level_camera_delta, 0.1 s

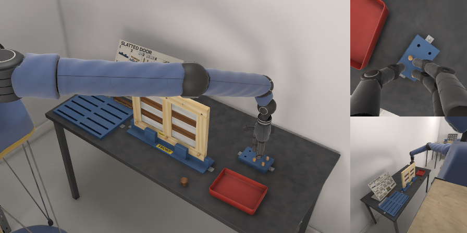R 381 1260 1266, 1 100 0, 12 0 99, 16, tips 0 -20 177, 15 18 178, -15 19 178. Base. Camera 1331, 0 64 77, 100 0 0

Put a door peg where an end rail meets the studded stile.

R498514504500500500499t500500500i500500499m500500500 B500500500
